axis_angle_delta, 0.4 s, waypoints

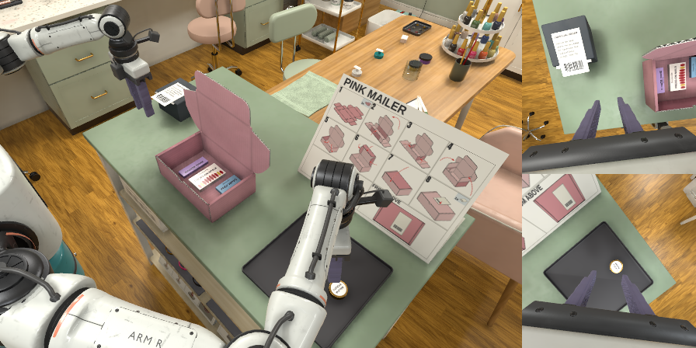R 489 -458 95, 8 -10 -99, -79 -62 0, 60. L 524 226 135, 4 0 -100, -8 -100 0, 40. Base. Camera 107 -594 776, 51 45 -74, 66 -75 0

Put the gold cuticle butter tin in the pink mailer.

right position: -0.3 -2.7 -0.2; rotation: -0.26 0.01 -0.96 2.7; gripper: 6.1
left position: 0.0 0.0 0.0
